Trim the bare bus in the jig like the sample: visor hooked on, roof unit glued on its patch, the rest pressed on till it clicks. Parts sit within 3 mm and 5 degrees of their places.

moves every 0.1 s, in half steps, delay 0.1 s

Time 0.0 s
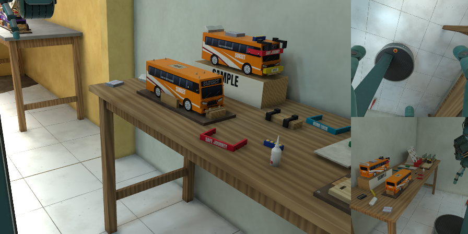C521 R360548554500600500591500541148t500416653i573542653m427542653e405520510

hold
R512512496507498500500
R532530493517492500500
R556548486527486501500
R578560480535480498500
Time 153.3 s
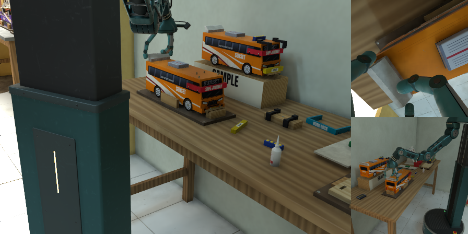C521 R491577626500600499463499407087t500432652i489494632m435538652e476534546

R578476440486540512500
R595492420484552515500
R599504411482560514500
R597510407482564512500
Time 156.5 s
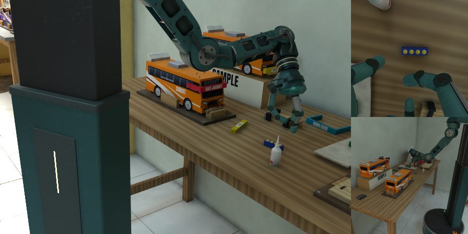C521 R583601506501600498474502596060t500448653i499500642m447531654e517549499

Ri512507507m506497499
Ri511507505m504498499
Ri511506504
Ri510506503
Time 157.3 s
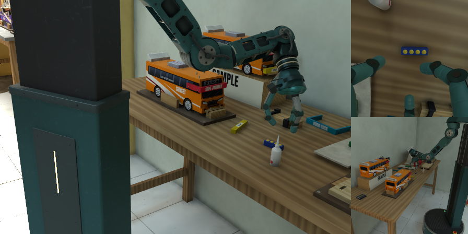C521 R583601506501600498474502596073t500448653i526515653m454526653e517549499

Ri510506500
Ri510506500
Ri510506499
Ri509505499
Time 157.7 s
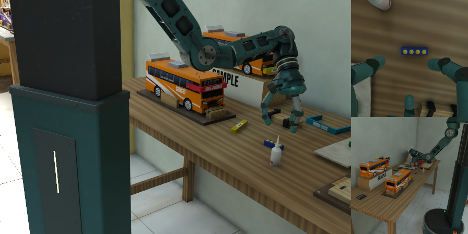C521 R583601506501600498474502596083t500448653i538522653m454526653e517549499

hold
hold
R498506503503502500500
R495514504
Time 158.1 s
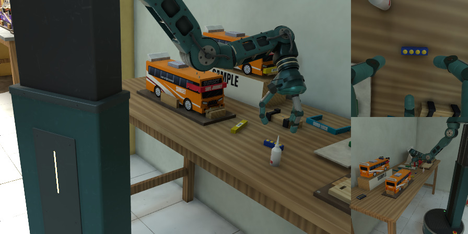C521 R583601506501600498474502596088t500448653i545526652m454526653e517549499

R492522504502502501500
R491528506502502501500
R494534505
R496538502
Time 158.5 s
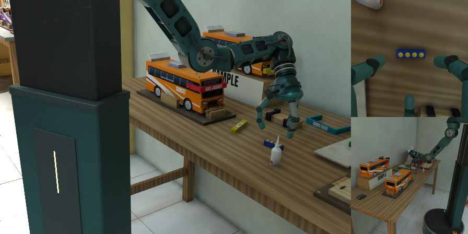C521 R581606507500600500475500597088t500448653i545526652m454526653e516550498

R497538500
R500536500
R500528500
R500520500
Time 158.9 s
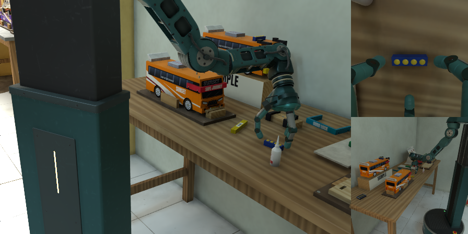C521 R581614507500600500475500597088t500448653i545526652m454526653e516550499

hold
hold
R500500500
hold
R500500500502502501500t500503500i498499500m502499500
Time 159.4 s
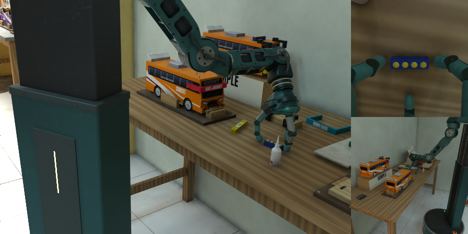C521 R581616507500600500475500597088t500448653i545526652m454526653e516550499

Rt500508500i493496500m507496500
R500500500500500500500t500512500i490494500m510494500
Rt500512500i490494500m510494500
Rt500511500i490494500m511494500
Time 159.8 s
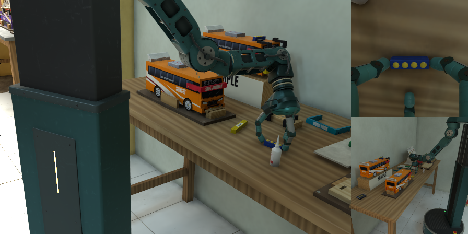C521 R581616507500600500476500597071t500457653i538522652m462522653e516550499

Rt500504499i494497499m505497499
Rt500513496i482490495m514492495
Rt500522492i471483488m523487489
Rt500524491i469482487m522487489
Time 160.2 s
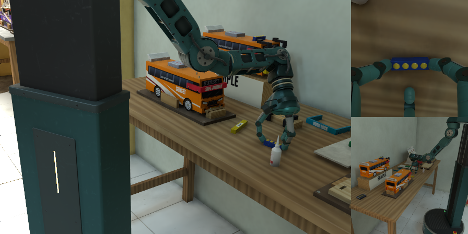C521 R581616507500600500476500597058t500460653i536521653m475515650e516550499

Rt500527490i466480485m516491492
Rt500527491m506496498
Rm501499501
hold
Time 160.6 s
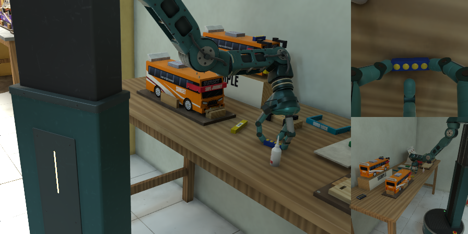C521 R581616507500600500476500597043t500461652i536521652m493504642e516550499

hold
hold
Rt500526491i467481486
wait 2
R500474503500498500500t500525492i467482487m499500501
R495448511499494502500
R476436537496482505500
R457438563494468508500
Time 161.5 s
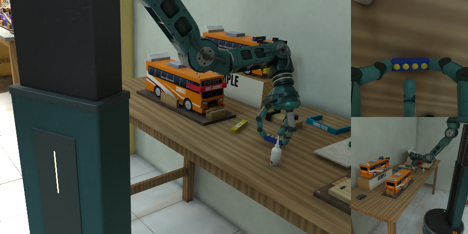C521 R580611508500600500474500597043t500461652i536521652m492504643e515550499

R440446583493456510500i467483487
R432454591493450510500t500524492i468483487
R431456596494450508500i468483487m499501500
R434454595495452506500i468483487
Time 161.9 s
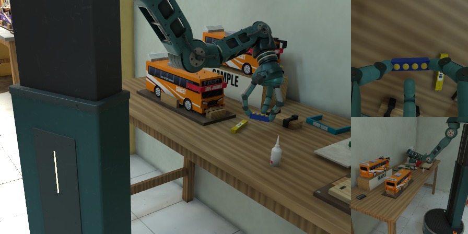C521 R567598527494600493442502582043t500461652i536521652m492504643e506553508

R435450594499452504500i468483487
R433448592503454502500t500525492i467483487m501500500
R431448588505452504500t500526492i466482486m502499499
R426448585503450502500i465482485
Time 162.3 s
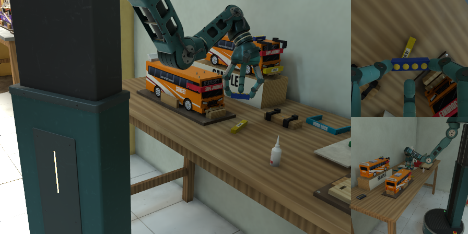C521 R554588545495599491420502560044t500461652i536521652m491505643e501552514

R425448587504450501500i465482485
R428450589506450499500i466483486m499500500
R430452590506452499500t500525492i467483487m499501501
R431456588506454499500t500524492i468484487m498501501
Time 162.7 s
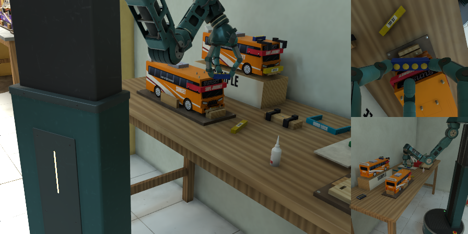C521 R538577564498600492403500526043t500461652i536521652m493504642e493551522

R434476581506458499500i468484488
R444498568506466499500t500523493i468484488m498501501
R465522541506480499500i468484488m499500501
R487534515504492501500t500524492i467484487
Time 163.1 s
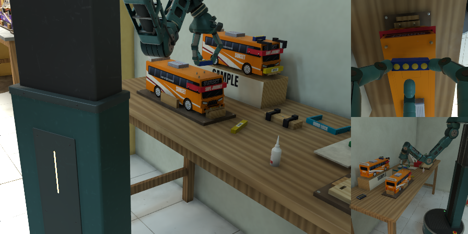C521 R523572583502600496400502493044t500461652i536521652m491505644e486548529

R497528500i467484487m501499499
Ri467484487
Ri467484487
Ri467484487
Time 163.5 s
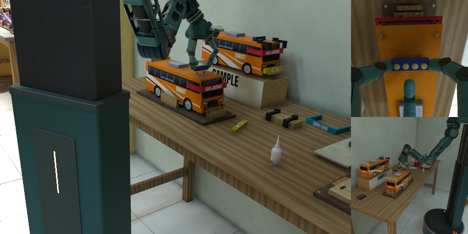C521 R522576583501600497400501491044t500461652i536521652m491505643e485549528

Ri467484487
R502502501502500501500i467484487
R500504503i467484487
R499506502i467484487
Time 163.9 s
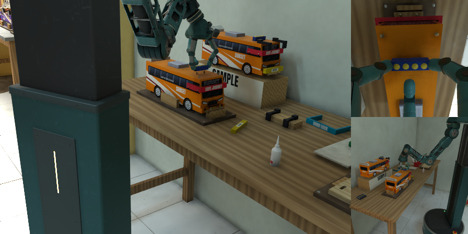C521 R522577583501600498400501491044t500461652i536521652m492505643e485550528

R499508502i467484487
R500508500i467484487
R500506500i467485487
R500506500i467485487
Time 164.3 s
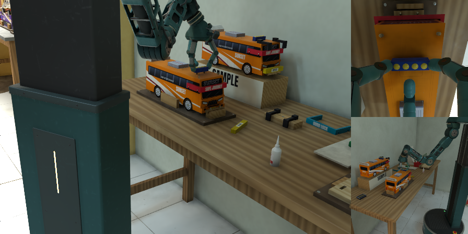C521 R522578584501600498400501491044t500461652i536521652m492505643e485550527

R500506500i467485487
R500506500i466485487
R500506500i466485487
R500506500i466485487
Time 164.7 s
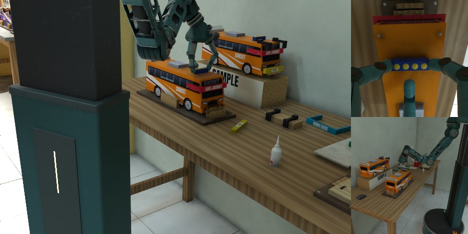C521 R522579584501600498400501491044t500461652i536521652m492505643e485550527

R500506500i466485487
R500508500i466485487
R500508500i466485487
R500510500i466485487
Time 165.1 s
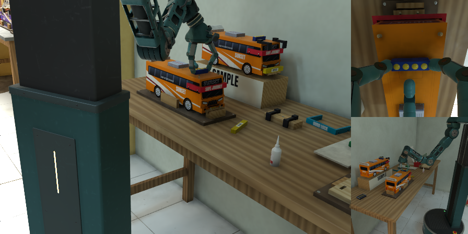C521 R522580584501600498400501491044t500461652i536521652m492505643e485550527

R502512501i466485487
R502514501i466485487
R502516501i466485486
R502518501i465485486
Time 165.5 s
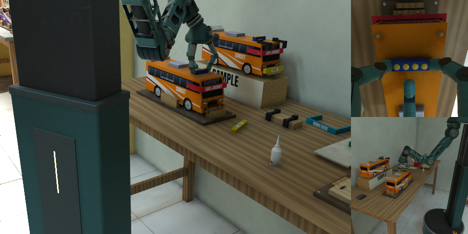C521 R522580584501600498400501491044t500462652i536521652m492505643e485550527

R502502501t500524492i465485487
Ri465485487
Ri465485487
Ri465485486
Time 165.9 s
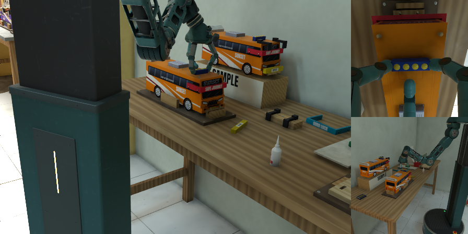C521 R522580584501600497400501491044t500462652i537521652m492505643e485550527

Ri465485486
Ri465485486
Rt500482500i512507500m488507506
R500502500502498501500t500480500i513508500m487507506
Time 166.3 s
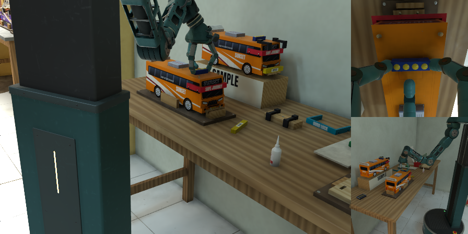C521 R522580584501600498400501491044t500462652i537521652m492505643e485550527

Rt500479500i514508500m487508506
Rt500490499m486508505
Rt500502500i499500500m486508504
Rt500507500i496498500m487508502
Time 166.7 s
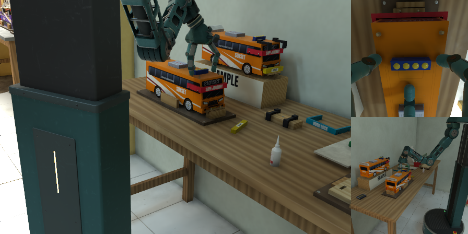C521 R522581584500600498400500490080t500440652i550529652m476514651e485551526

R500500500i495497500m488507501
Rm489507500
Rm489507499
Rm488507499
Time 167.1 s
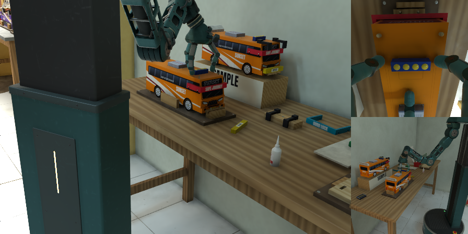C521 R522580584501600498400500490084t500447652i546526652m461522653e485551526

Rm490506499
Rm498501500
Rm503498500
R501486498500502500500
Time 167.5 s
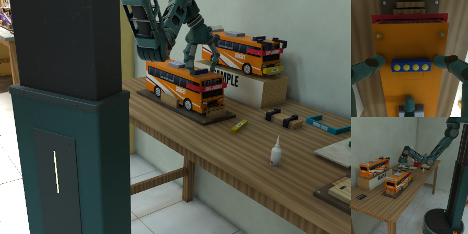C521 R522581584500600498400500490092t500447652i545526652m450529652e485551526

R505460496503506500500m504498500
R518450488513520502500
R535464476528540505500
R547484465539554508500
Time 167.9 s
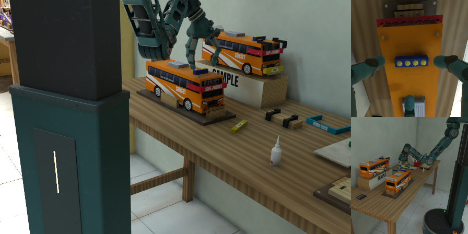C521 R524574583500600503400500497088t500447652i545526652m454526652e486550527

R554494460541560508500
R552498459544562507500
R546500460544564507500
R541500460544564507500
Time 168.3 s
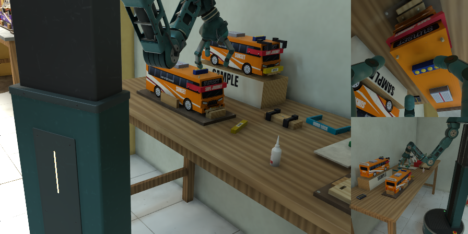C521 R535571575503594533408489538088t500447652i545526652m455526652e491555517

R537500463544562507500
R532500466543562509500
R525502469543564512500
R520504472542564513500
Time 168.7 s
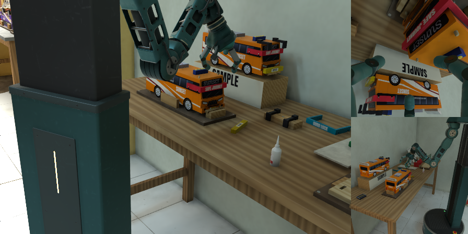C521 R543571568519579558436466569088t500447652i545526652m455526652e489560506

R515508476543562516500
R510510480542562518500
R506514482540564519500
R505516484540564519500
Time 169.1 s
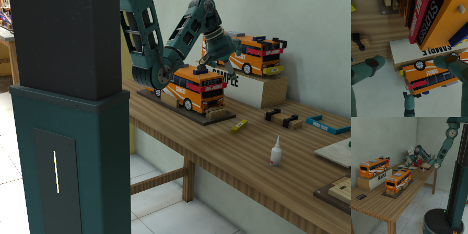C521 R547572563541562566477437574088t500447652i545526652m455526652e485564497

R505520484539564521500
R506522482536564521500
R507522483535566523500
R510518483535568520500
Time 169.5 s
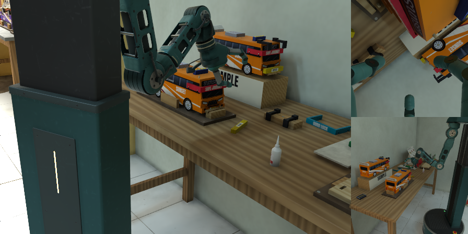C521 R549576559563552557520418553088t500447652i545526652m455526652e480565492

R513518482533566519500
R516516482533566519500
R517514480534568517500
R518514478535570516500
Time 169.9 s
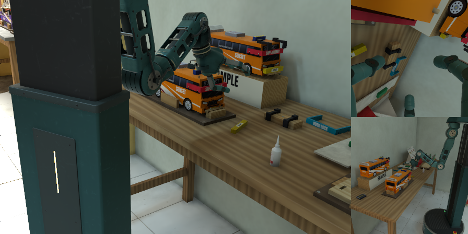C521 R552580554579551534550414513088t500447652i545526652m455526652e479566491

R519514477534570515500
R519514477532568513500
R519514474533568512500
R518516471535570510500
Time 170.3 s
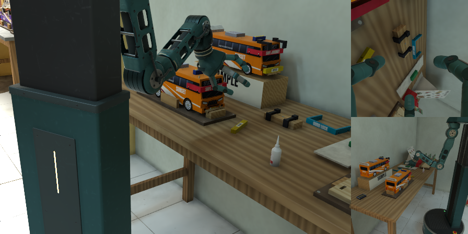C521 R556583549583555504553423464088t500447652i545526652m455526652e480565493

R517518470535570510500
R514520473536568509500
R513526475537568507500
R511532478535564506500
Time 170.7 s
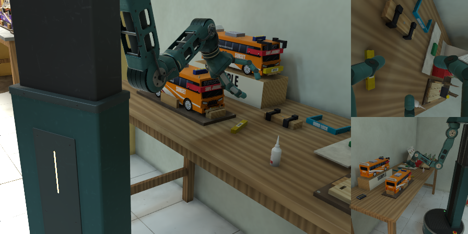C521 R560587542574564478527442424088t500447652i545526652m455526652e482565495

R510538483534558505500
R508544486528544503500
R504546491517528500500
R501536496508514499500
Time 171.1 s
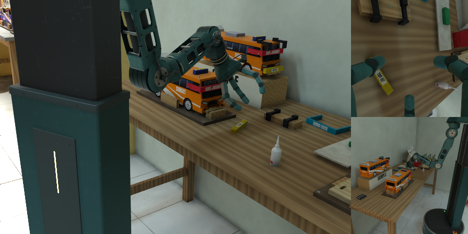C521 R562596538559573466492463407088t500447652i545526652m455526652e483564494

hold
hold
R500500500
hold
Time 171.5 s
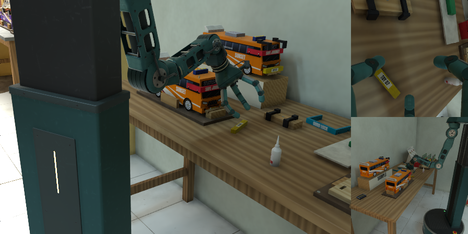C521 R562600537557574465486467407088t500447652i545526652m455526652e483565493

R500500500t500489501i490494501m488507500
Ri494497503m489507500
Rt500490500i486492498m490506500
Rt500491500i486492497m493504500
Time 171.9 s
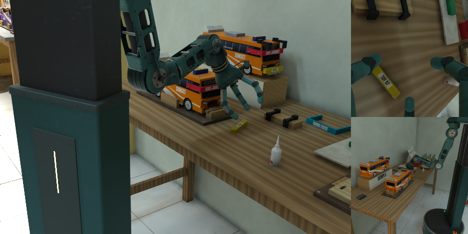C521 R562601537557574465486467407096t500439653i539523654m447531652e482565493

Rt500492500i486492496m494503500
Rt500493500i486492495m495503500
Rt500494500i487492495m495503500
Rt500494500i488493495m495503500
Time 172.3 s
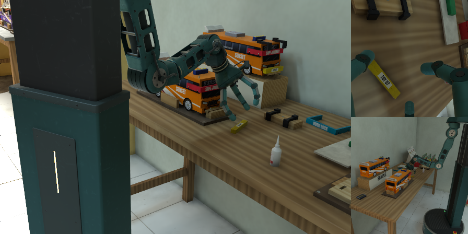C521 R562600537557574465486467407096t500429653i523513649m439535652e482565493

Rt500494500i490494496m496502500
Rt500495499i490494496
Ri491495496
Rt500498500i491495496
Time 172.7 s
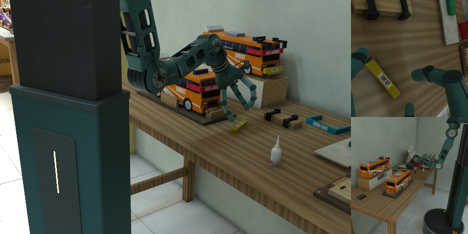C521 R562600537557574465486467407094t500421653i509505644m434538652e482565493

Ri491495496
Ri491495495
Ri491495495
Ri492495495
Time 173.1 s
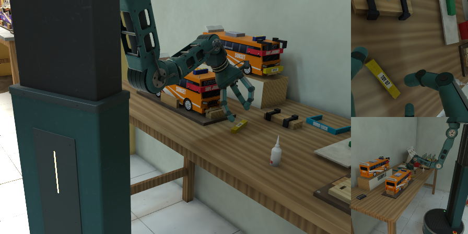C521 R562600537557574465486467407089t500419653i499499639m434538652e482565493

hold
hold
R503502500508500513500
R505504496517500524500
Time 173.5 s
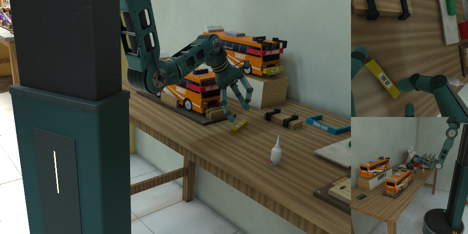C521 R562600537557574465486467407095t500419653i491495634m434538652e482565493

R511508495523500536500
R511514495526500546500
R514514495529498553500
R513514492533498553500
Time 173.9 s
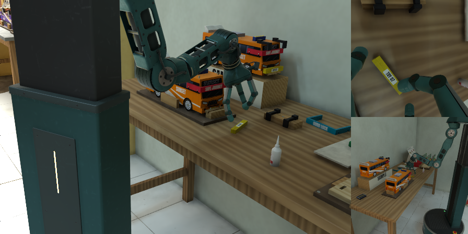C521 R563603537536591478494479402096t500419653i490494634m434538652e490563494

R511518491535500555500
R510524490535500555500
R507526490531502549500
R506528492525504540500
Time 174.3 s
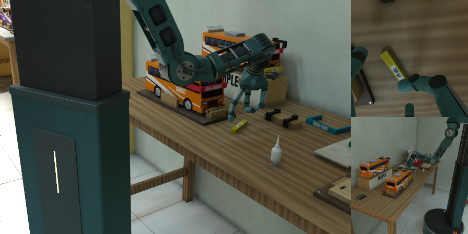C521 R564607536496600502498502400096t500419653i490494634m434538652e505558493

R504528495517504527500
R500526497511502515500
R497516498
hold
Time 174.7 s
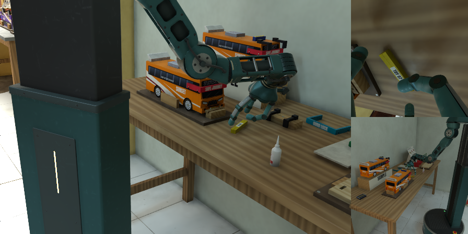C521 R564613535474595516494515401096t500419653i490494634m434538652e515553491

R500500500500500500500
hold
hold
R500506500
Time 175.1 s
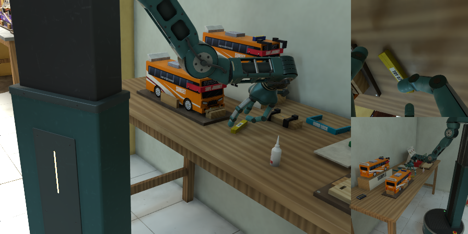C521 R564614535473595517494516401096t500419653i490494634m434538652e515552491

R497512500498500499500
R497516500
R499518502
R502516501
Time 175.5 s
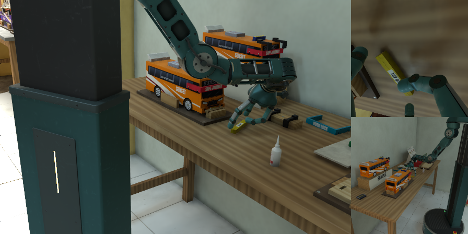C521 R564616535474595516494515401096t500419653i490494634m434538652e515552491

R500516500
R500514500
R500508500
hold
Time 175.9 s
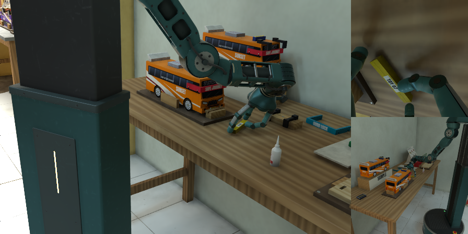C521 R564619535474595516494515401096t500419653i490494634m434538652e516552491

R500500500
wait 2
R500500500500502500500t500510501m507496501
hold
Rt500510500m506496500
Rt500510499m505497500
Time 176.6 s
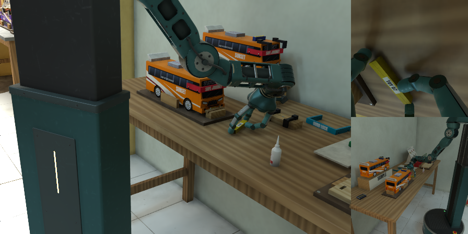C521 R564620535474595517493515401087t500427654i490494634m439535653e516552491

Rt500507499m505497499
Rt500508499m506497500
Rt500508499m507496500
Rm510494501
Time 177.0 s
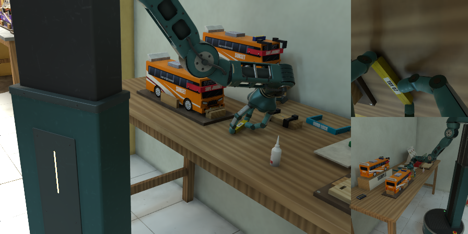C521 R564620535474595517493515401081t500434652i490494634m441534652e516552491

Rt500506501m513493501
Rt500505503m515491502
Rt500505504
hold
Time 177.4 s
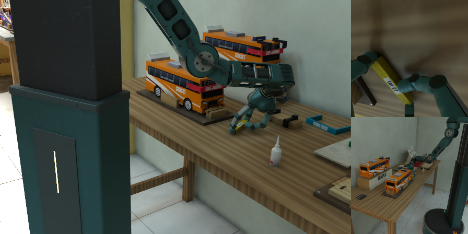C521 R564620535474595517493515401080t500433652i490494634m442533652e516552491

R500498500500498497500
R502482501497496490500
R503466502492492480500
R506462505490488466500
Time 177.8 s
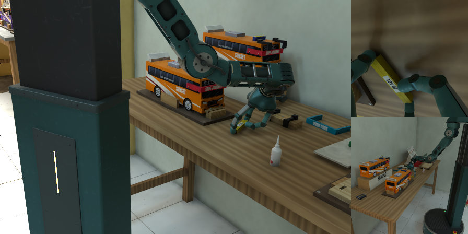C521 R564618535477596516495515401080t500431654i490494634m444532653e514553491

R506466505486484458500
R505472506486482455500
R506476505487482453500
R505480504487482453500
